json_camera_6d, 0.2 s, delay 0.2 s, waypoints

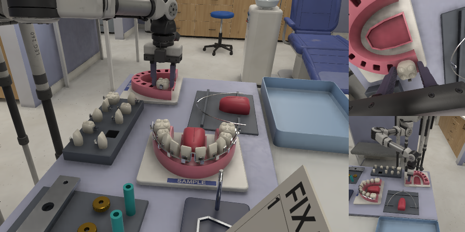R -36 -108 900, -2 89 45, 98 12 -18, 48. Base. Camera 414, 1 -87 -49
{"arm": {"position": [-0.036, -0.108, 0.900], "rotation": [0.214, -0.433, 0.876, 0.977, 0.117, -0.181], "gripper": 0.048}, "base": [0.000, 0.000, 0.000]}

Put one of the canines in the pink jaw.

{"arm": {"position": [-0.036, -0.126, 0.890], "rotation": [0.213, -0.435, 0.875, 0.977, 0.117, -0.180], "gripper": 0.048}, "base": [0.000, 0.000, 0.000]}
